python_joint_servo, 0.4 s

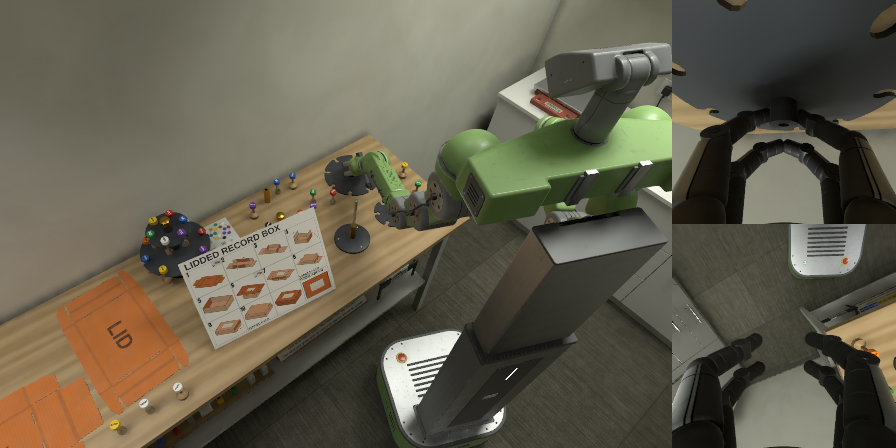R joints 13 -40 71 86 109 160 6, 373 -265 190, 0 0 -100, 0 100 0, 46, tips 18 -31 146, 18 31 147, -18 31 147, -18 -31 147. L joints 0 28 -1 54 156 44 96, 732 233 35, 68 13 -72, -19 98 0, 22, tips 18 18 146, 18 -20 146, -18 -5 141, -18 5 141. Torso joints 803. Base. Camera -495 647 1324, 59 -18 -79, -24 -97 4
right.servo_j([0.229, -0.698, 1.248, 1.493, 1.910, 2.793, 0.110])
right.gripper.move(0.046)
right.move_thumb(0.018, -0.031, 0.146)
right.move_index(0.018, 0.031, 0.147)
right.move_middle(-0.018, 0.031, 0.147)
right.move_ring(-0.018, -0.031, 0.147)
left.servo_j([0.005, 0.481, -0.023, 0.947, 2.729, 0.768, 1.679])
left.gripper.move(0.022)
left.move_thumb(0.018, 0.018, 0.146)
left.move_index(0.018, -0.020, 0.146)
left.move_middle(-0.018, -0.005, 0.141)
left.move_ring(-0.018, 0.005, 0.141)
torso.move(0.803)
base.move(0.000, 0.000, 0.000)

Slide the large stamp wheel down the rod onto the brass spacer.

right.servo_j([0.231, -0.703, 1.248, 1.499, 1.912, 2.792, 0.109])
left.servo_j([-0.008, 0.294, 0.126, 1.240, 2.612, 1.075, 1.628])
left.gripper.move(0.006)
left.move_thumb(0.018, -0.013, 0.131)
left.move_index(0.018, 0.023, 0.120)
left.move_middle(-0.018, 0.022, 0.123)
left.move_ring(-0.018, -0.022, 0.123)
